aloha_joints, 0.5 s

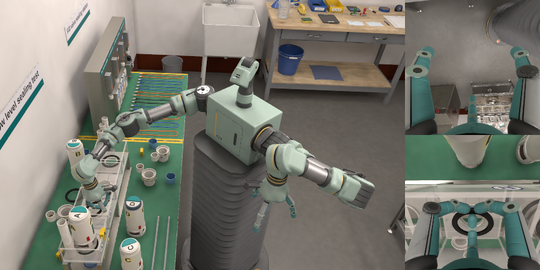R joints 77 26 -91 49 127 -100 33, 599 -237 160, -16 13 -98, 94 33 -11, 12, tips 0 -14 132, 11 5 132, -14 8 132. L joints 152 75 -114 118 -121 150 -120, 305 401 525, 0 0 -100, -26 -97 0, 142, tips 0 82 147, 71 -41 147, -71 -41 147. Torso joints 490. Base. Camera 988 811 1447, -53 -57 -63, -76 65 5
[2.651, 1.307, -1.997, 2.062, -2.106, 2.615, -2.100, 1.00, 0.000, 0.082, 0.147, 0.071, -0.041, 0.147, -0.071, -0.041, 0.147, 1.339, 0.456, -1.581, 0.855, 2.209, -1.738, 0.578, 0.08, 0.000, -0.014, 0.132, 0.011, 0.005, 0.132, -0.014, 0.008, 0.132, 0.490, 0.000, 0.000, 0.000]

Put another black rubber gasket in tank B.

[2.650, 1.306, -1.997, 2.062, -2.105, 2.615, -2.100, 1.00, 0.000, 0.082, 0.147, 0.071, -0.041, 0.147, -0.071, -0.041, 0.147, 1.317, 0.454, -1.580, 0.859, 2.187, -1.711, 0.570, 0.00, 0.000, -0.013, 0.131, 0.009, 0.007, 0.132, -0.010, 0.005, 0.129, 0.490, 0.000, 0.000, 0.000]
